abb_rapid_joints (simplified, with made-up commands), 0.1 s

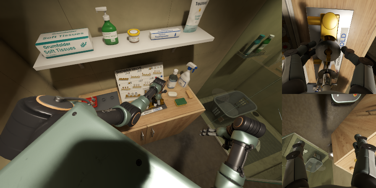R joints 11 4 103 4 -114 -89, 462 -258 1013, 0 0 -100, 0 100 0, 126, tips 0 -75 146, 12 74 147, -12 74 147. L joints 31 -6 52 -5 -84 54, 574 177 904, 0 0 -100, -65 -76 0, 65, tips 0 41 145, 12 -41 146, -12 -41 146. Torso joints 909. Base. Head 32 54. Camera 116 38 1661, 50 31 -81, 53 -85 0
T_ROB_R: MoveAbsJ [10.5,4.1,103.2,4.4,-113.6,-89.0], v10, fine, tool0;
T_ROB_R: g_MoveTo 126.1;
T_ROB_R: Set_thumb [0.0,-74.9,145.6];
T_ROB_R: Set_index [11.5,73.6,146.7];
T_ROB_R: Set_middle [-11.5,73.6,146.7];
T_ROB_L: MoveAbsJ [31.5,-6.4,52.4,-5.3,-84.0,53.5], v10, fine, tool0;
T_ROB_L: g_MoveTo 64.7;
T_ROB_L: Set_thumb [0.0,41.0,145.0];
T_ROB_L: Set_index [11.5,-40.8,146.2];
T_ROB_L: Set_middle [-11.5,-40.7,146.2];
Set_torso [908.9];
Set_base [0.0,0.0,0.0];
Set_head [31.9,54.1];

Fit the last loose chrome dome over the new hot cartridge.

T_ROB_L: g_MoveTo 69.7;
T_ROB_L: Set_thumb [0.0,44.0,145.0];
T_ROB_L: Set_index [11.5,-43.5,146.1];
T_ROB_L: Set_middle [-11.5,-43.4,146.1];
Set_base [0.1,0.0,0.0];
